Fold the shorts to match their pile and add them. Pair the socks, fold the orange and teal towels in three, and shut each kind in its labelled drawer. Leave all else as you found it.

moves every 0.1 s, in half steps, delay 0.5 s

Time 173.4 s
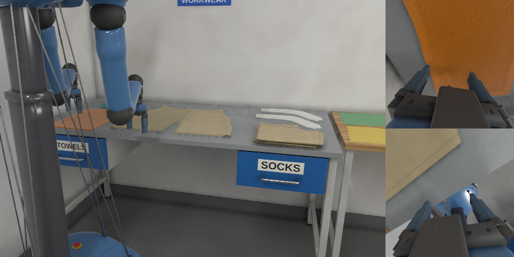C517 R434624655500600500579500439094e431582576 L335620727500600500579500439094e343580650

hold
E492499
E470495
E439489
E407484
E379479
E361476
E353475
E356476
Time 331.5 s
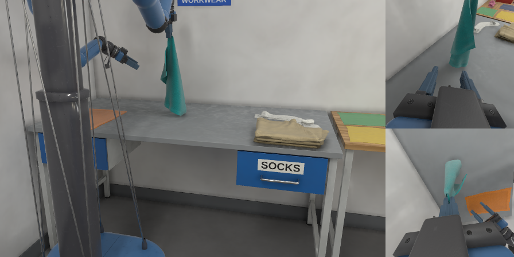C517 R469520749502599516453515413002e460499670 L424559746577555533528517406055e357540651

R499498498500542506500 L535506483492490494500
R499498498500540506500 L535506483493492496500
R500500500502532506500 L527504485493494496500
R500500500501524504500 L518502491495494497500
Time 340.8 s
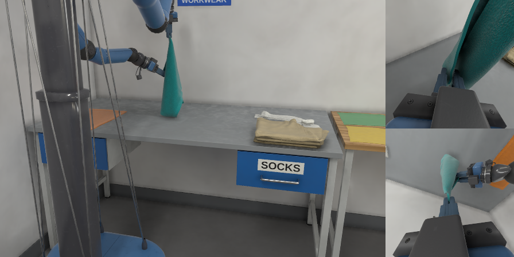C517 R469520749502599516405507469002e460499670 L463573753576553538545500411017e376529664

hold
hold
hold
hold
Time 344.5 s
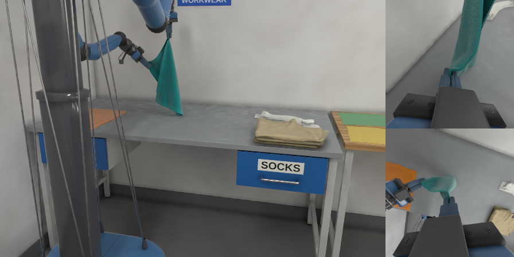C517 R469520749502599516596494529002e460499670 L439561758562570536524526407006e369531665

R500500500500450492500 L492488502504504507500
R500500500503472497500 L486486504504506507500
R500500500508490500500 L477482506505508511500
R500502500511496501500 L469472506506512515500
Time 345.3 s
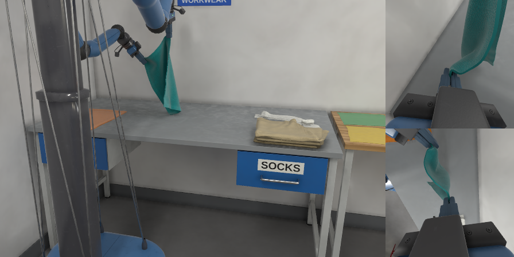C517 R469520750501598518527483595002e460500670 L432555760555575537513536407006e369530667

R500506500516496500500 L476454504510516520500
R502506499517496502500 L482452503510514520500
R502506499519498501500 L485450504511510518500
R502508499523496502500 L488446503512502515500
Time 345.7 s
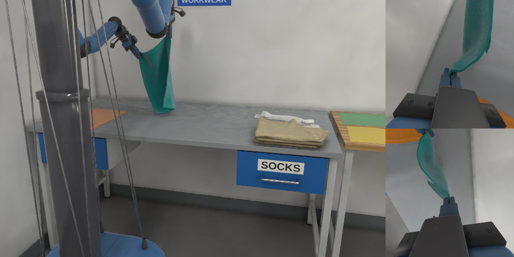C517 R469521750501596527525474593002e460505666 L425547762548580536497543410006e369527670

R501508498525496502500 L490444501513496511500
R503504497521496501500 L492456500510494508500
R501502498515498500500 L496470499505494505500
R502502499509500502500 L498484501503498503500
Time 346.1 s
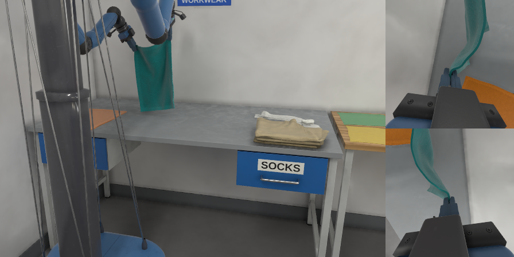C517 R469523750499592539524462590002e461512662 L420536763539584538480548414006e370524674

hold
R500500500500500500500 L500500500
hold
hold
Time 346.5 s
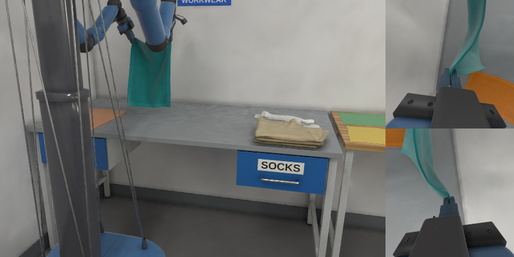C517 R469524750497585552522450584002e461520654 L418527763532583545478553418006e372522676

hold
hold
R500498500 L501498498
hold
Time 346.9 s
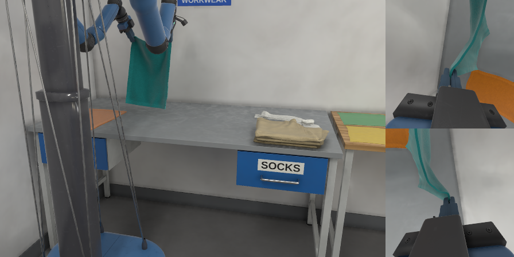C517 R469525750496584555522447582002e461521653 L417525764530583546478553418006e373521676

hold
hold
hold
hold
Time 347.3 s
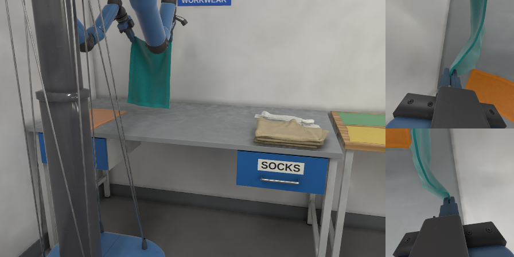C517 R469525750497584555522447582002e461521653 L418525763530583546478553418006e373521676

hold
hold
hold
hold
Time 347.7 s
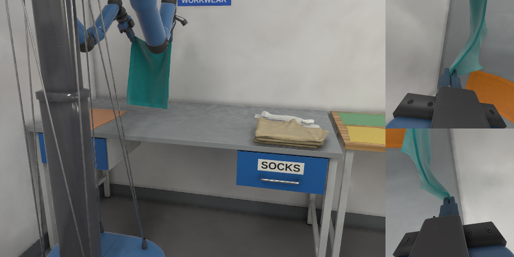C517 R469525750497584555522447582002e461521653 L418525763530583546478553418006e373521676

hold
hold
hold
hold
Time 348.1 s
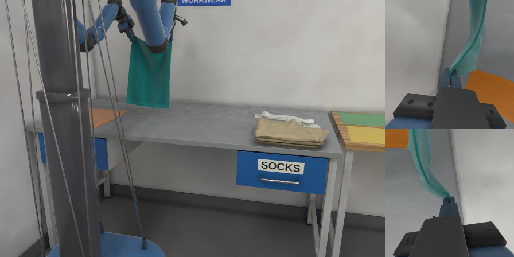C517 R469525750497584555522447582002e461521653 L418525763530583546478553418006e373521676

hold
hold
hold
hold
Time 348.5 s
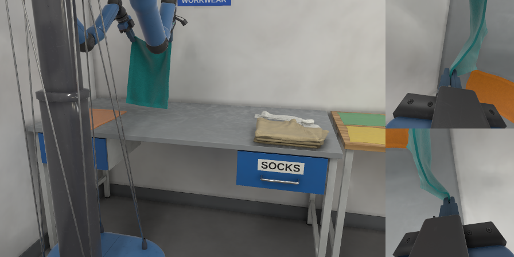C517 R469525750497584555522447582002e461521653 L418525763530583546478553418006e373521676

hold
hold
hold
hold
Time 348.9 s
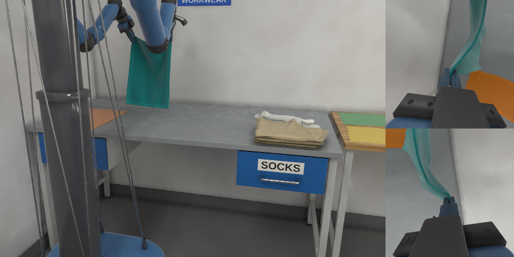C517 R469525750497584555522447582002e461521653 L418525763530583546478553418006e373521676

hold
hold
hold
hold
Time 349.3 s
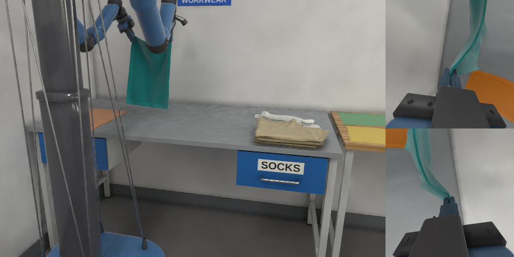C517 R469525750497584555522447582002e461521653 L418525763530583546478553418006e373521676

hold
hold
hold
hold
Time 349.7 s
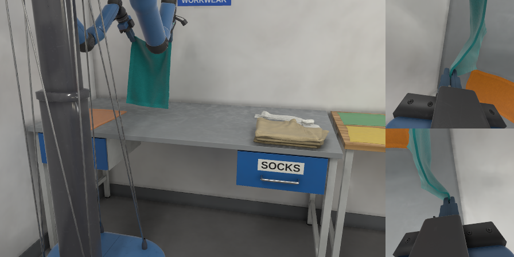C517 R469525750497584555522447582002e461521653 L418525763530583546478553418006e373521676

hold
hold
hold
R513508517 L505506519
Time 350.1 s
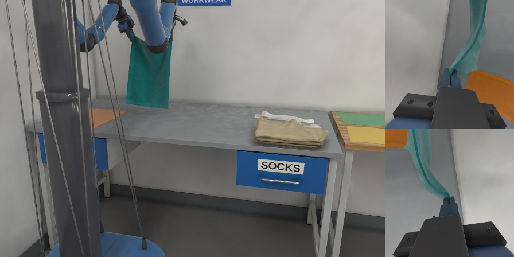C517 R469525750497584555522447582002e461521653 L418525763530583546478553418006e373521676

R524518535 L510516539
R529526540 L512526546
R528534534502500499500 L513534540
R517538508 L506536513
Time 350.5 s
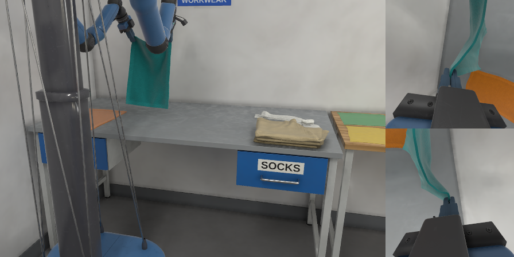C517 R469525750497584555522447582002e461521653 L418525763530583546478553418006e373521676

R501538479504500499500 L495538481
R488538454 L485538452504500499500
R481538437 L481538437
R483540434502500499500 L483542436
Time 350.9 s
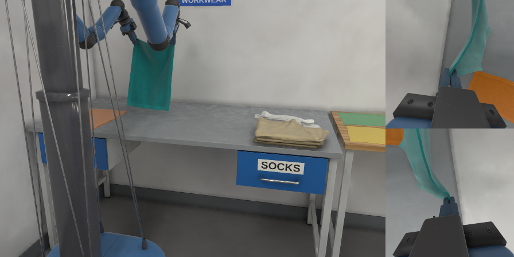C517 R474529757496584554522448582002e463518655 L420529771530584546478553418006e374518679

R485542444504500499500 L485544444502500499500
R487546452 L487546450
R488548454502500499500 L488546454502500499500
R488546454504500499500 L488546454502500499500
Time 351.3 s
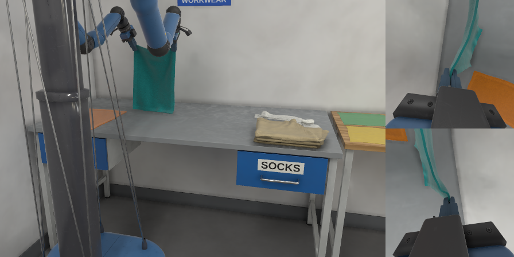C517 R474539751497583556522446581002e463524650 L418539766531583547478554419006e372523674

R487546452 L487546452504500499500
R487546452504500499500 L487546452
R487546452 L487546452502500499500
R487548452502500499500 L488546454502500499500
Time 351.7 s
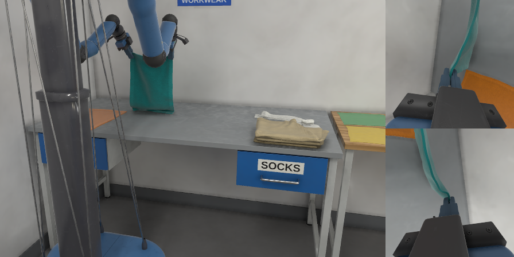C517 R471548739497582557522445580002e460534636 L415548754531582548478556420006e367534661

R486548454504500499500 L488548456504500499500
R486548456 L488550456
R488548456502500499500 L488548454502500499500
R488546454504500499500 L488546454502500499500
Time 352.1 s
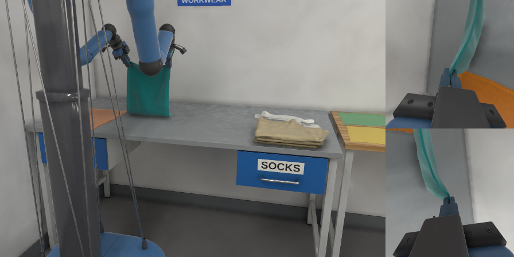C517 R468559728498581559521443579002e457541622 L412559743531581550479557421006e362540649

R488546454 L488548454504500499500
R490548453504500499500 L488548454
R490548453 L488548454502500499500
R488546454504500499500 L490546453504500499500
